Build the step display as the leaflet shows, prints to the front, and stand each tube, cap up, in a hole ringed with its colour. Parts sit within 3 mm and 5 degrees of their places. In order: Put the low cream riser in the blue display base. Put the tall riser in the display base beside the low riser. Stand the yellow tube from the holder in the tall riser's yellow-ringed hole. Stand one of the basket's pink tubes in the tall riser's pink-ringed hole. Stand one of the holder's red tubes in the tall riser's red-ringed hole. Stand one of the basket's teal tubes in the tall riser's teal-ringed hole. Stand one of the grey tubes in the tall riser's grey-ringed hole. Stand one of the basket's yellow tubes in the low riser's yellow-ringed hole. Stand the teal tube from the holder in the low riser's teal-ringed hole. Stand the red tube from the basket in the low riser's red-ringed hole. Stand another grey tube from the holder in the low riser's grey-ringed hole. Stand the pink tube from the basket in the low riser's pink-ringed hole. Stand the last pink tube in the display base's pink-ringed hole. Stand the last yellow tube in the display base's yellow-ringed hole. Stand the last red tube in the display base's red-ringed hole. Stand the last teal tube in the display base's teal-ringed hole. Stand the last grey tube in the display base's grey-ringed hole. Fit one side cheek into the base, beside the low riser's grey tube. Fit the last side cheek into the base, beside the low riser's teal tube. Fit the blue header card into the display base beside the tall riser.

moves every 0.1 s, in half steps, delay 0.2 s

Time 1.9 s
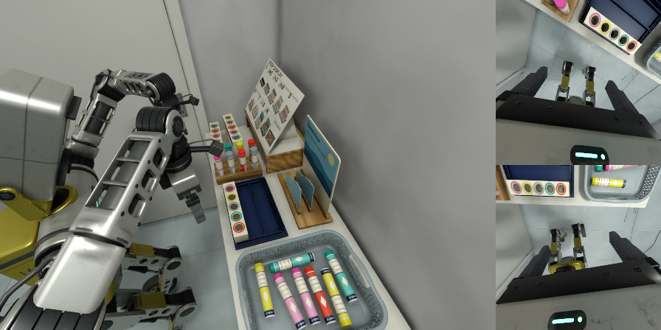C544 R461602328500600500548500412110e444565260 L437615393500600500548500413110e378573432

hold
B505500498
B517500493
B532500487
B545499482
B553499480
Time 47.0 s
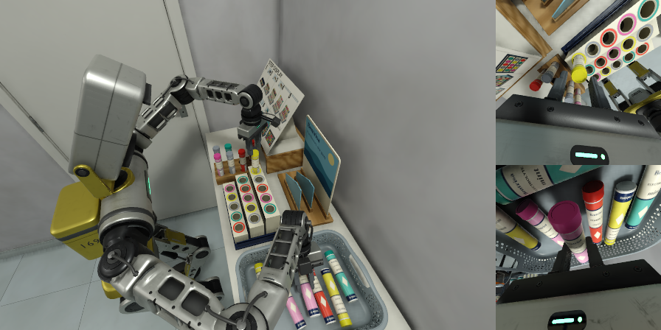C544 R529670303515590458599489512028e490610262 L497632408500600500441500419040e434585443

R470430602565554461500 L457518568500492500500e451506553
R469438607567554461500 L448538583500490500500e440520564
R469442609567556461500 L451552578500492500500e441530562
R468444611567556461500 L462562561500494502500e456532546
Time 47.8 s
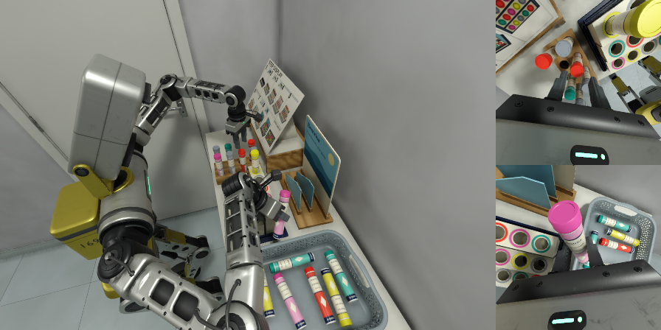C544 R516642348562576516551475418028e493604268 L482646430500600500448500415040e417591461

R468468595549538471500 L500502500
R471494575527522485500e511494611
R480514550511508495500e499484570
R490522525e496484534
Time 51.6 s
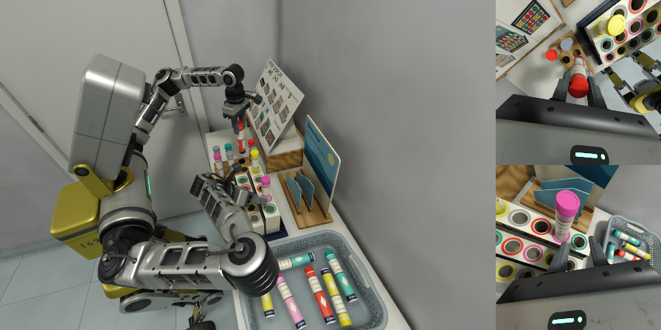C544 R503649358570567524567450446038e494593280 L484619427500600500446500416031e419579452

R525520451442420492500 L529432435500502500500e540468430
R525524451446418489500 L535454423502502500500
R525530451447418484500 L540482412502502500500
R525534453446418482500 L542506403500504500500
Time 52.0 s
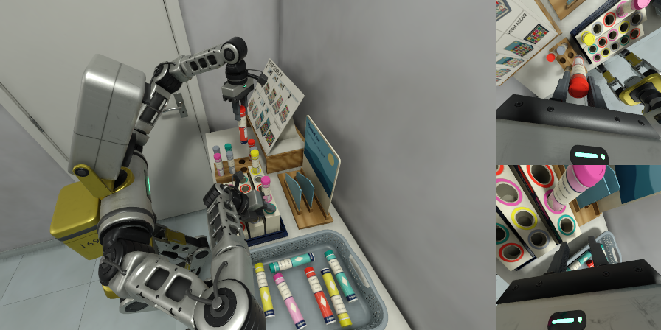C544 R508653348557577529576437517038e486594261 L489601415500600500444500417031e428572437

R526538454444418481500 L542530405e546508435
R529540458443420479500e486532470 L540550414500502498500e538514445
R529542460443420477500e492538477 L532570430500502498500e533524467
R531544459445424477500e494534483 L526586446500502500500e528532487
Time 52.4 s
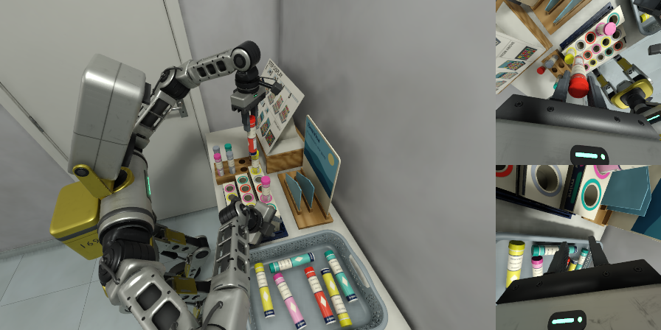C544 R514660338549582529538450578038e481600251 L498604394499600500442500418031e438574423

R535544458452434479500e491532482 L517588467e521530503
R536544456463448482500e489534480 L508580482e513528511
R532536461479470489500 L502558493
R522524472 L500534498
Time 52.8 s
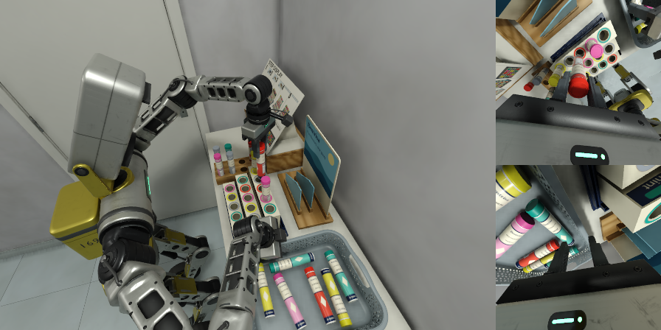C544 R521670329548585522485483597038e479607247 L503622384500600501442500419031e443580422

R511510487 L498514500
R503504495 L500504500
L500500500500502500500
hold
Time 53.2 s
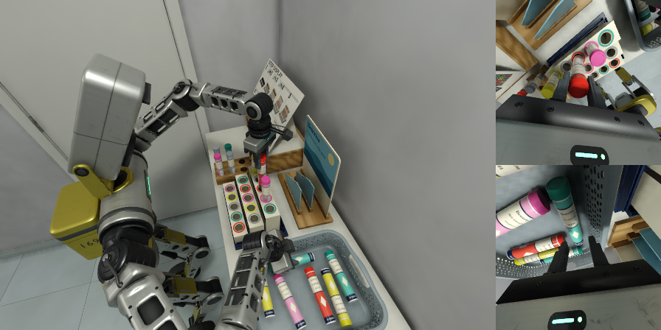C544 R525675324549584522476489596038e478609245 L503629383500600500442500419031e443582423

hold
hold
hold
R500508500500500498496 L500510502
R500518500 L499520502
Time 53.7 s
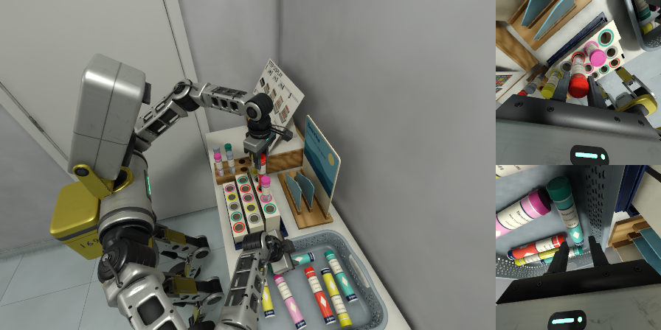C544 R525675324549584521476489597038e478609245 L503629383500600500441500419031e443582423

R500532500 L500526500
R502542500e508522506 L500530500
R500544500 L500544500
R500540500 L500552500
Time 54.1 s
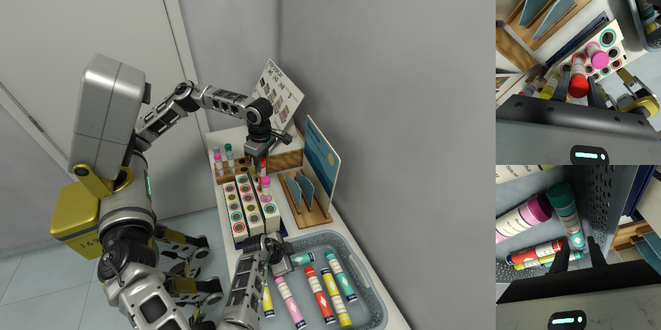C544 R525681324550584521476490597034e479612246 L503634383500600500441500419031e444584425

R500530500 L500544500e504514507
R500520500 L500530500e501506504
R500510500 L500514500
hold
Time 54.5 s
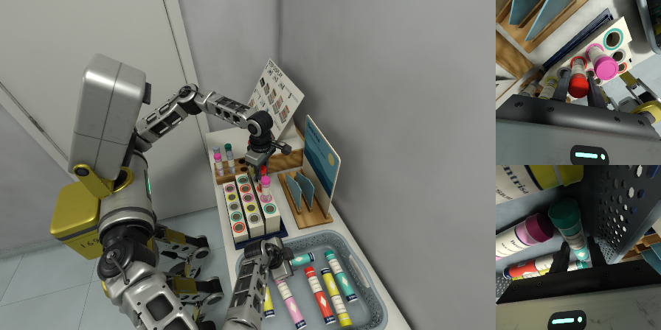C544 R525688324550584521476490597034e481614247 L503644383500600500441500419031e445588426

L500502500
hold
R500500500500500500466 L500502500500500500510
L500502500500500500509
hold
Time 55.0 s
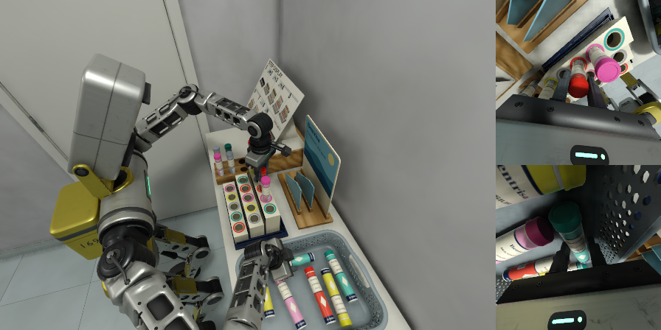C544 R525688324550584521476490597033e481615248 L503644383500600500441500419033e445588426

hold
R500498500 L500496500
R500484500 L500474500
R500468500 L500450500
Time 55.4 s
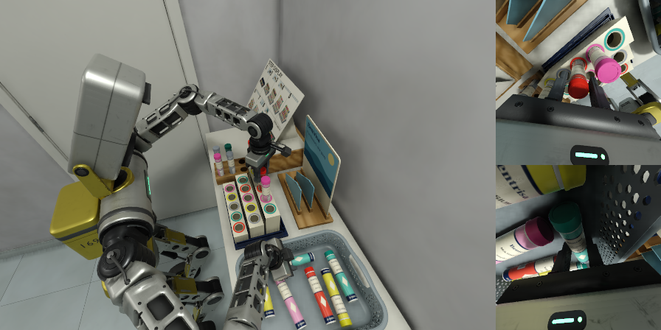C544 R525688324550584521476490597028e481615247 L503644383500600500441500419040e445588426

R499446502507506502500 L500442500
R499430502514514505500 L499448502
R500428506533534508500 L496456517500498500500
R499436511553556514500 L493466539500494500500e482482519
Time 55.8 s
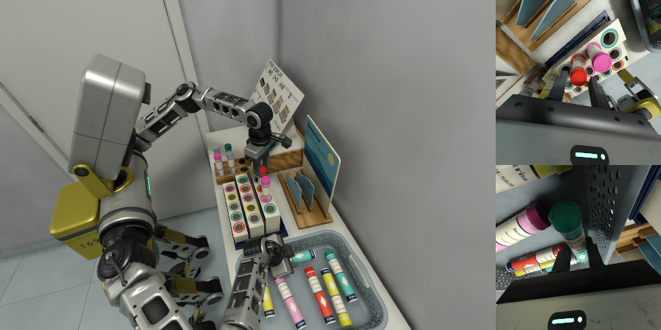C544 R525678324550584523481484597028e478612245 L503633384500600500441500419040e444584425

R498442515562566516500 L489480573500486500500e471486542
R497444519564566515500 L484494603500478500500e463496565
R495446522564566515500 L481506624500474500500e457504575
R494448524564568517500 L481514630500472500500e452510574
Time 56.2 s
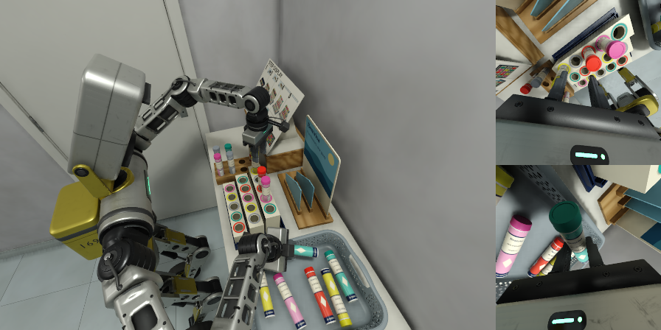C544 R525664327554576534527445579028e472613240 L501628398500600500449500414040e438582434

R492452527566568517500 L481526624500472500500e455516567
R489454532566568517500 L483544613500474500500e461524559
R488458534566568517500 L486562586500480500500e472530546
R486462536564568517500 L492570558500486500500e483532533
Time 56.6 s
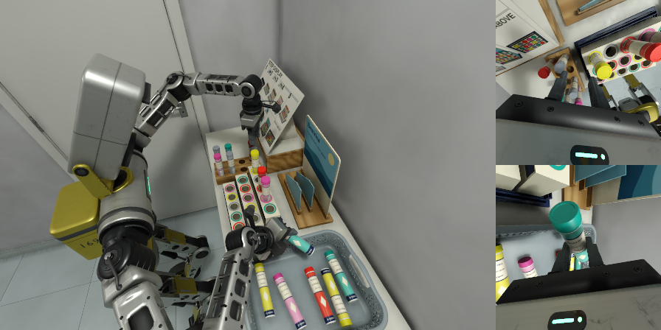C544 R523653333565565539562425522028e473613241 L497634425501600500468500405040e428585449

R486466536566568519500 L495560528500492500500e493524520
R485468539566568519500 L499540511
R481474540566568517500 L500520502
R481476540566568517500e558494593 L500506500
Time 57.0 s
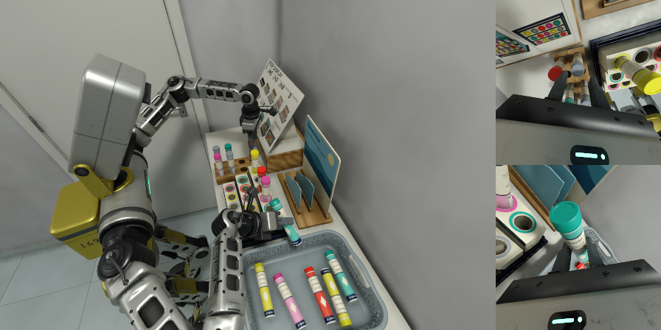C544 R520646341576556533565440454028e483611251 L495647433501600499475500403040e426591454

R481478540566568517500e553494598
R482478542564566517500
R475480549553556514500
R472484554538542511500e527488607
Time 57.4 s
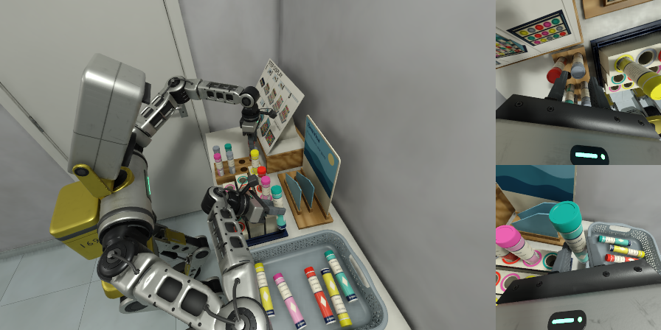C544 R515641350582553519533481407028e495610272 L495648433501600500475500403040e426591454

R477494547522522505500e512474580
R483502533e502470549
R492504516
hold
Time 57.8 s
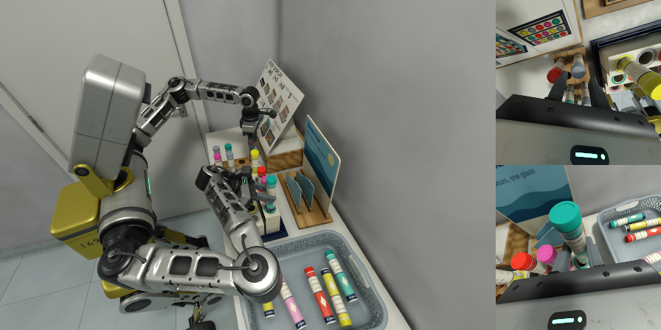C544 R510639360583554512514500401028e499607289 L495648433501600500475500403040e426591454

hold
hold
hold
R500510500 L500510502
R500522500e499498504 L500522502
